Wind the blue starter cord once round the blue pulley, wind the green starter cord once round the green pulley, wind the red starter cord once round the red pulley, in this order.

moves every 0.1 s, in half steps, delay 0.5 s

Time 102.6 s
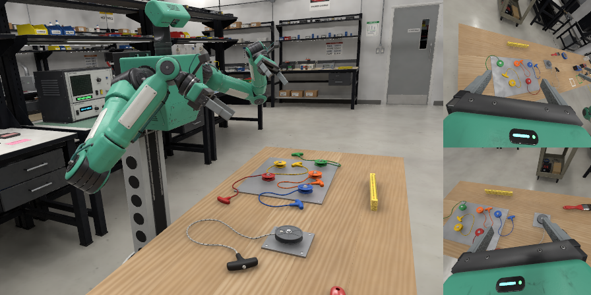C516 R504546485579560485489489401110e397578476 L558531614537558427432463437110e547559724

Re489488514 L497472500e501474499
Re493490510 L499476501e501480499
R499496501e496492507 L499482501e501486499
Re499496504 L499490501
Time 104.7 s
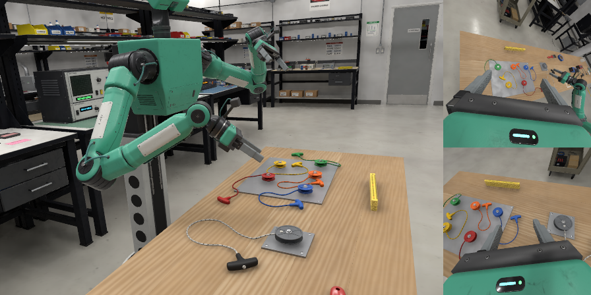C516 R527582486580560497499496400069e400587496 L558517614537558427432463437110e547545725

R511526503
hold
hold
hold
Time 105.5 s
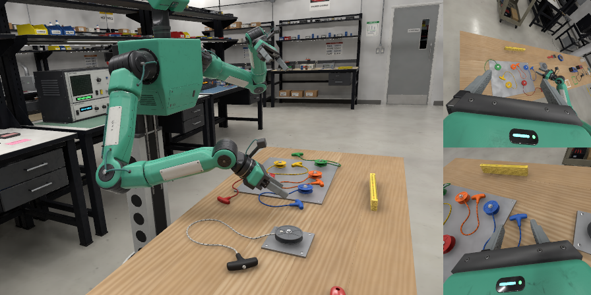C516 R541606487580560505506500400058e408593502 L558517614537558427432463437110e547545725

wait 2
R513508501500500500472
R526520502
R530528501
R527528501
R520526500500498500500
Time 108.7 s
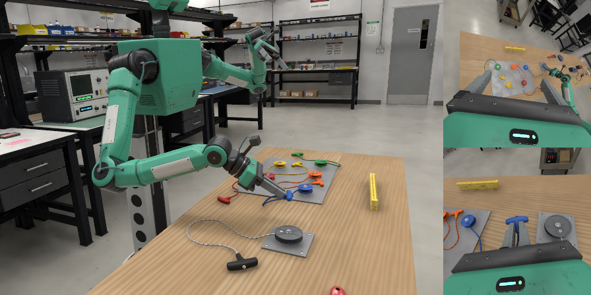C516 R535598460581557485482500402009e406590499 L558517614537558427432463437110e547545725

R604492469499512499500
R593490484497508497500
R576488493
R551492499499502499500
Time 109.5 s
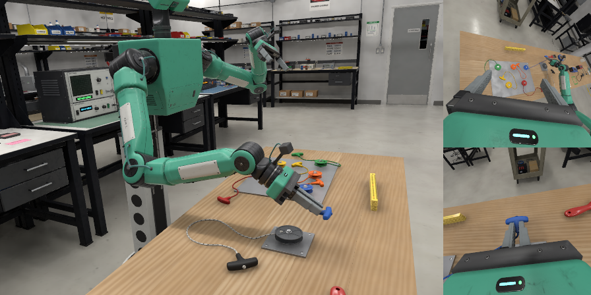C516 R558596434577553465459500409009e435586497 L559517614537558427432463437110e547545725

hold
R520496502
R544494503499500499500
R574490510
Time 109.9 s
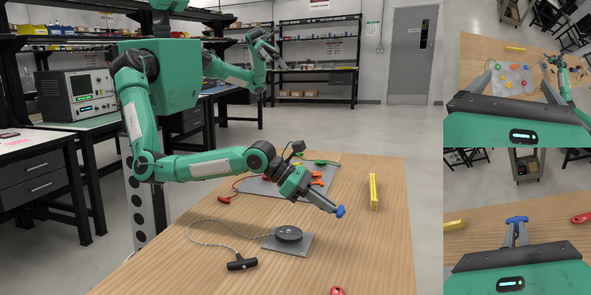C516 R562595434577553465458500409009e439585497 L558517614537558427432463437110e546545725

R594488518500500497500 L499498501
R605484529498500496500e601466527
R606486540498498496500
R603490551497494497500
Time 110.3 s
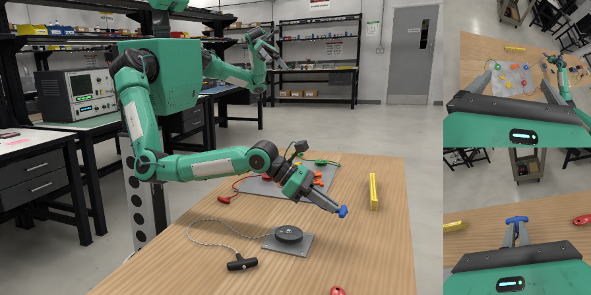C516 R567595434577553465459500409009e444584497 L558517614537558427432463437110e546545725

R600492557497492497500
R595494566500492497500
R589494572500490497500
R583496582499488499500
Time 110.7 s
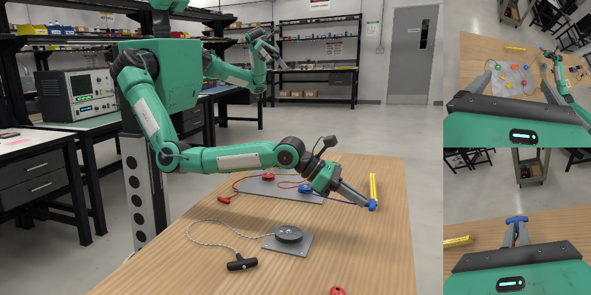C516 R588593439579551465459500409009e463577502 L559517614537558427432463437110e547545725

R576496589499486499500
R569496596501486499500e555454533
R560496599501486499500
R549498605500486500500
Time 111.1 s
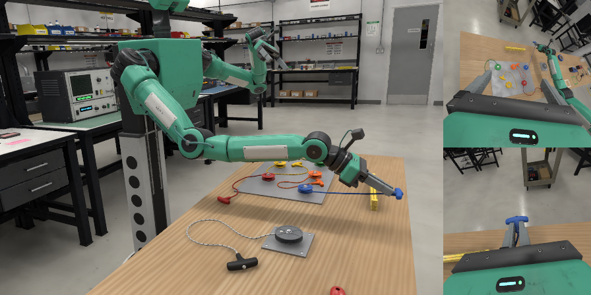C516 R608592452581549470465500406009e479568508 L558517614537558427432463437110e547545725

R541498611500484500500
R530496614500484500500
R520496616500484500500
R507498617500484500500
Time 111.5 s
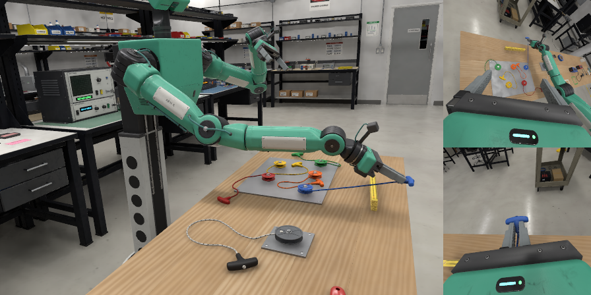C516 R624592471584549477474500403009e489560515 L559517614537558427432463437110e547545725

R499498620501484501500
R487494618501484501500e487540540
R477490617501482501500
R464488613500482500500
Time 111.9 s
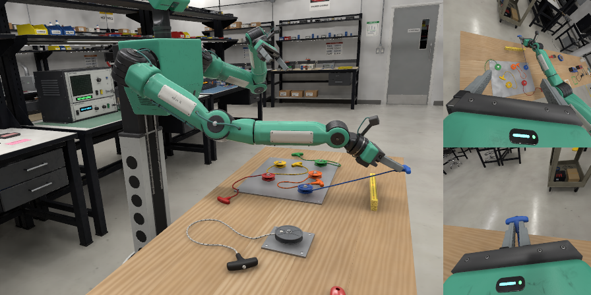C516 R631592494586549487485500401009e493561523 L559517614537558427432463437110e547545725

R453482607499480501500
R442482602500478503500
R433480596502476504500
R423482589502476504500
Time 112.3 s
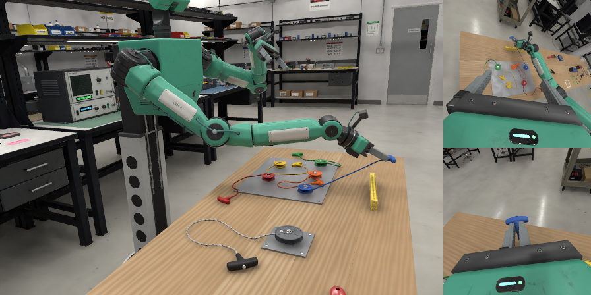C516 R630592519586550497496500400009e489570531 L559517614537558427432463437110e547545725

R414484584500476503500
R406488576500474503500e448542494
R400494567499474504500e446538490
R397498559499474504500e442534483
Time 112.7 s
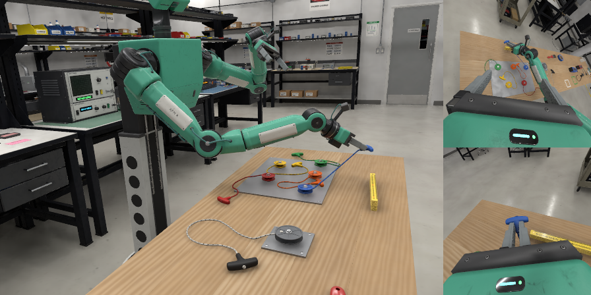C516 R619588541585552509511500401009e481581533 L558517614537558427432463437110e547545725

R392502549500474506500e437530476
R385504539500474506500e433528469
R383504527499476504500e428526465
R381504514499480504500
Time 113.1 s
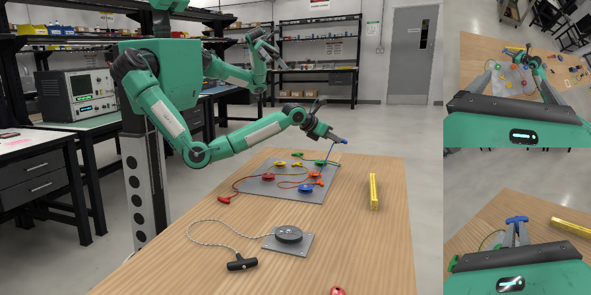C516 R600586557581554523528499404009e469590532 L558517614537558427432463437110e547545725

R380502501499482504500
R381502486499484504500
R385504476500486503500
R387504462501490501500
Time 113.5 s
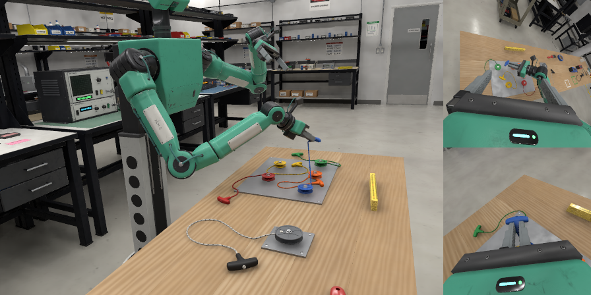C516 R577587566574557536544499410009e455596527 L558517614537558427432463437110e547545725

R394502449e394496454
R400502437501500499500
R408502426503504497500
R419502414503510494500
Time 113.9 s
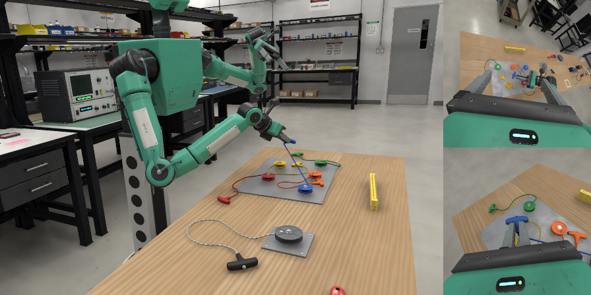C516 R553588564569559543553499415009e436599517 L559517614537558427432463437110e547545725

R428502404504516493500
R441502397503522494500
R452502391501524496500e412470488
R466502385500528497500e431476495
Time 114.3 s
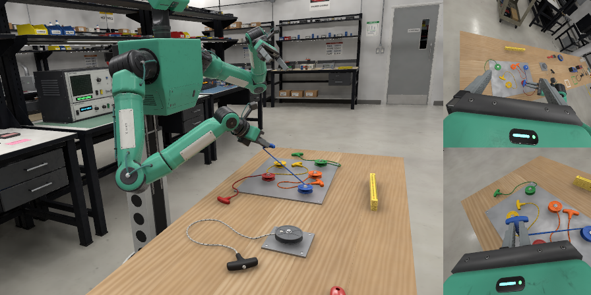C516 R533588552569558544554500416009e413597508 L558517614537557427432463437110e547545725

R477504382501532499500
R492504379501534499500
R504504377500534500500
R518502379500534500500
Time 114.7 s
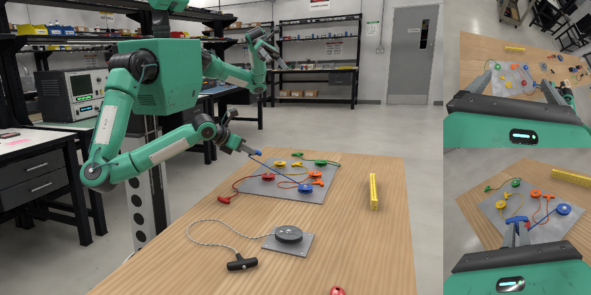C516 R520589531577554535542500409009e391590502 L558517614537558427432463437110e546545725

R530502382499532499500
R543502389497530500500
R556502395499530501500
R570502404500528503500
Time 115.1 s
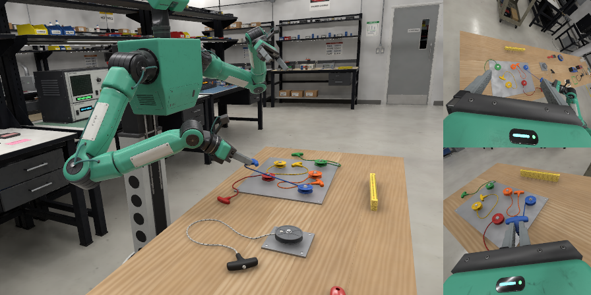C516 R518590506583553518520501402009e383587502 L558517614537558427432463437110e547545725

R581502415500524500500
R589502427499522501500
R596502440500518503500
R602502454500516503500
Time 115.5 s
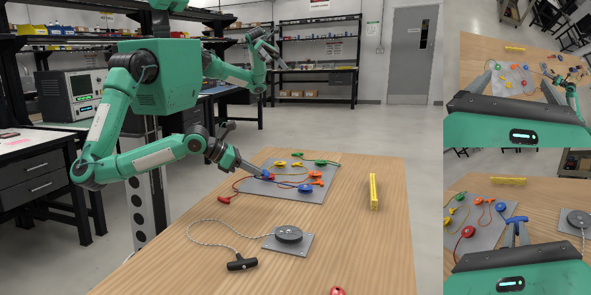C516 R527591483585553499499500400009e393589501 L558517614537558427432463437110e547545725

R608506465499514501500
R611518476499510499500e621494521
R609532485499508499500
R597548494499506499500
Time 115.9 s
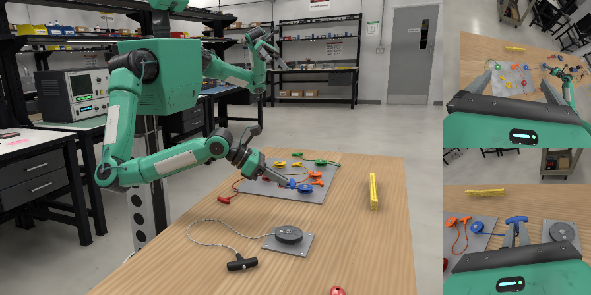C516 R545592467583554487484500401009e414591499 L558517614537558427432463437110e547545725

R583556499499506499500
R562560504
R543556505497502497500
R523548505
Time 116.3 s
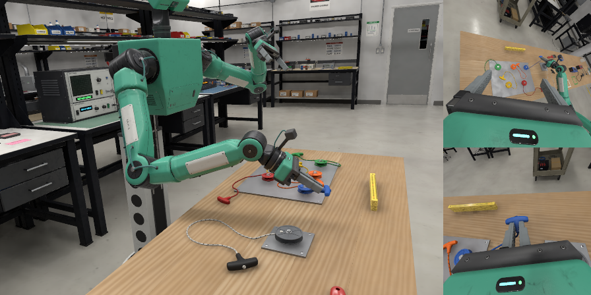C516 R567596460582554480476501403009e438590502 L558517614537558427432463437110e547545725

R510540504
R504530501
R500522500500502500500
hold
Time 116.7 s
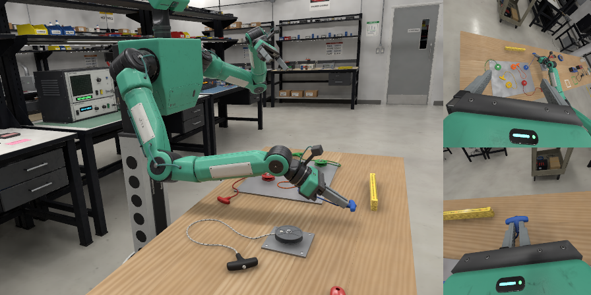C516 R581609460582553478474500404009e450588507 L559517614537558427432463437110e546545725

R497504500
hold
hold
R499498499500500500518
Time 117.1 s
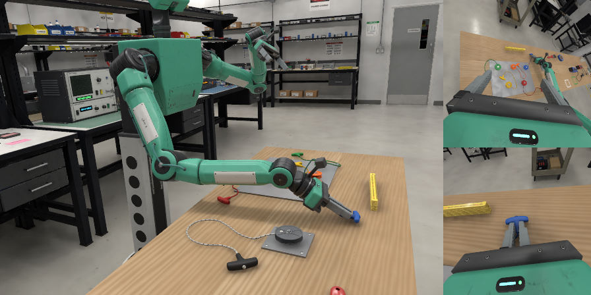C516 R583616461582553477473500404009e452589509 L558517614537558427432463437110e546545725

hold
hold
R499498501
hold
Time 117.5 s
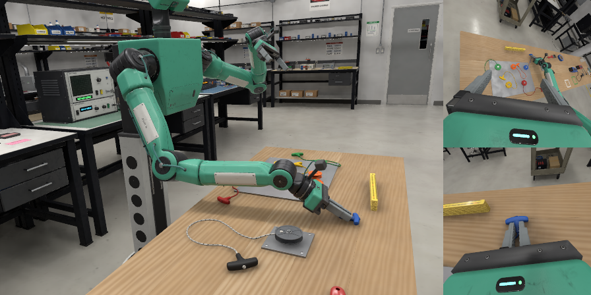C516 R583616461582553477473500404009e452589509 L558517614537558427432463437110e546545725

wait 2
R497480500
R494458500
R489430500500498500500
R483414503500496500500
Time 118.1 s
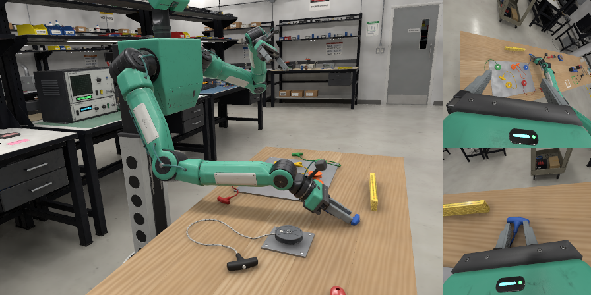C516 R583616461581553477473500404027e452589509 L558517614537558427432463437110e546545725

R470400505501496501500
R456400508501494501500
R444406510500494503500e470494474
R437410511502492504500e465494473
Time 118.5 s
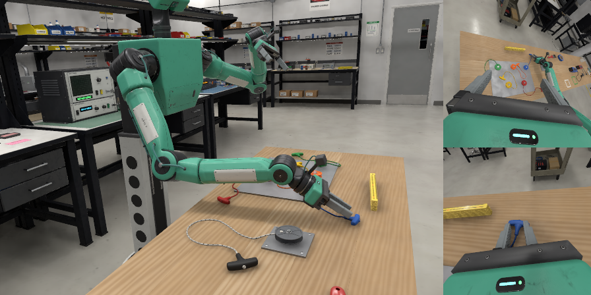C516 R582609461581553477473500404027e451588508 L559517614537558427432463437110e546545725

R430414513502492504500
R423420515500494503500
R415428513500494503500
R411434515503492503500
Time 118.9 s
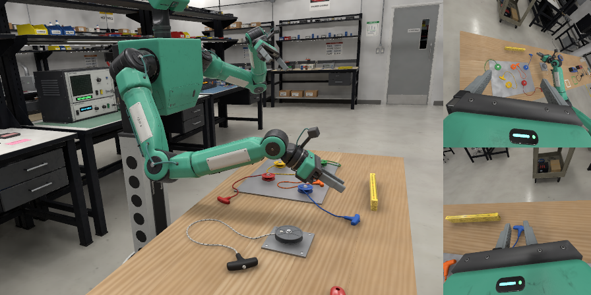C516 R574589462582554480476500403027e445587502 L558517614537558427432463437110e546545725

R414448515503494503500
R420460515500496503500
R438476510500496503500e459500491
R458488507
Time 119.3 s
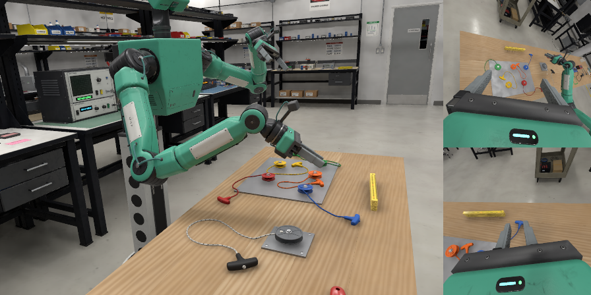C516 R558573465581556484481499402027e435585496 L558517614537558427432463437110e547545725

hold
R493500502
hold
hold
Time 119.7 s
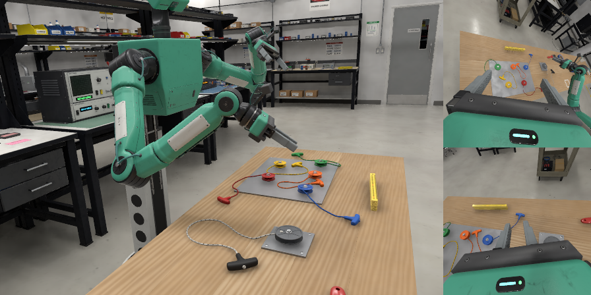C516 R542564468580558487484499401027e423584491 L558517614537558427432463437110e547545725

R499496501
R499492501e503494500 L497500500e496500502
R499482501e501484501 Le490496507
R497474500e501474501 Le483490512
R497468500e501468501 L497500503e481486515
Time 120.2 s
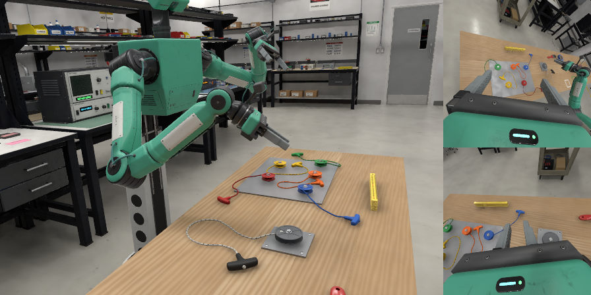C516 R540564469580558488485500401027e421584491 L558517614537558427432463437110e547545725

R497466500e503468500 Le481484515
R499466501e503470500 L497498503e482484513
R499474501e503476500 Le486488509
R499484501e503484500
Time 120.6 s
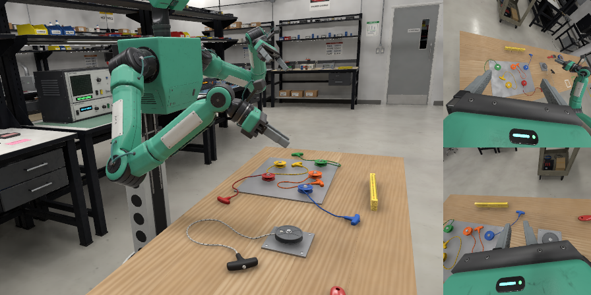C516 R540561469580558488485500401027e421581491 L559517614537557427432463437110e545544726

hold
L497498500
hold
hold
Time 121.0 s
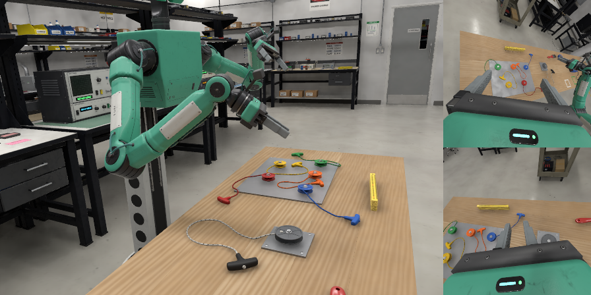C516 R540555469580558488485500401027e421575491 L558517614537557427432463437110e541540729

R479496516500496500500 L504522504503504497497
R458498532500492500500 L510548507504508496491
R440498545500488503500 L517576511508512494500
R432498551502486504500 L523592514510516493493e451516539
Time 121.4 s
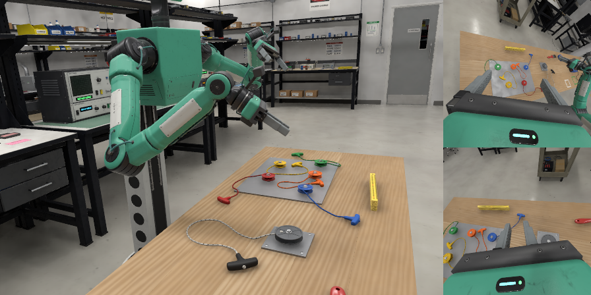C516 R540554469580558488485500401027e421574491 L558517614537558427432463437110e541540729

R442498544500488503500 L526604514511520491500
R458500532500492503500 L527608512510522490493
R478500517 L527608509508524488500
L524604509507524490493e471512516
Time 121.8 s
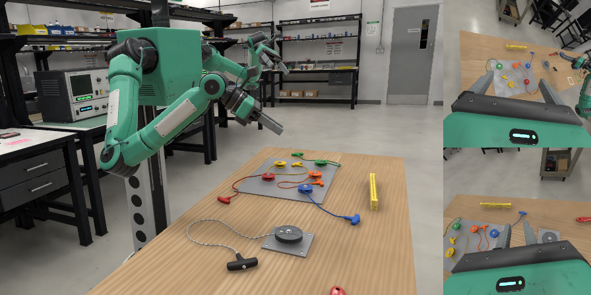C516 R533554474580559492490500401027e414575492 L561526615534559427428467439101e535542735

L517576508505518491500e482514505
L509544505503512494500
L503528503501508496500
L503526500503508497500e504494501
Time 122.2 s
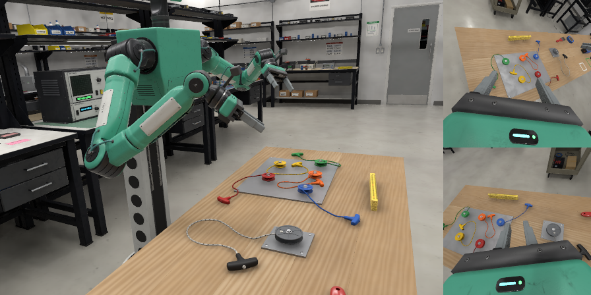C516 R524554481580560496496500400027e405575492 L567548617527562426417476450087e526543742

L506526500503508497500e517464508
L506526497501508496500e531428513
L504526501501506496492e539404515
L503522503501506496500e538404509
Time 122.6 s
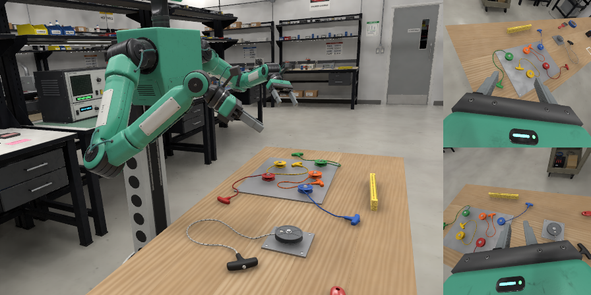C516 R524554481579561496496500400027e405575492 L570561617522562425411481459080e523545743

L502518504501506499500e533422501
L502514504501504499500e527440495
L502514504500502497500e524446492
L501516501500504497500e524450492
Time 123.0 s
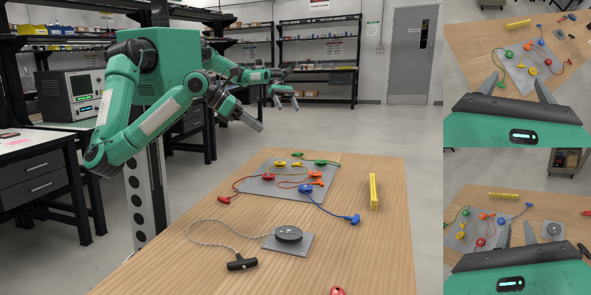C516 R524554481579561496496500400027e405575492 L571567617519563425408484463077e528532746

L500516500e525452488
L502516504501504499500e525450485
L501514501501504499500e526452481
L499514499500504500500e528456477
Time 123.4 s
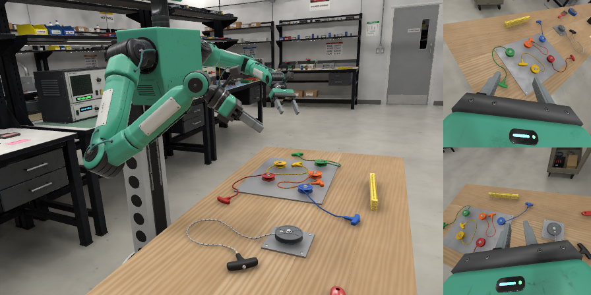C516 R524554481579561496496500400027e405575492 L572571617518563425407486466072e534518746

L500516500501504499500e528456477
Re503498500 L502516504501504499500e526456475
L501516501501504499500e525460471
L501516501501504499500e525462471
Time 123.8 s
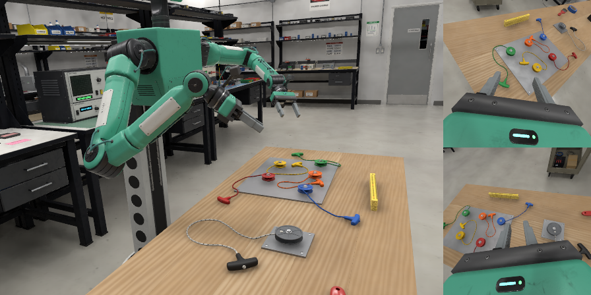C516 R524554481579561496496500400027e405575492 L573574617517563424406487468072e539508743

L501520501501504496494e529458464
L506534500501508496500e540452444
L508552500501512493500e547468434
L513558498501512493494e540492444
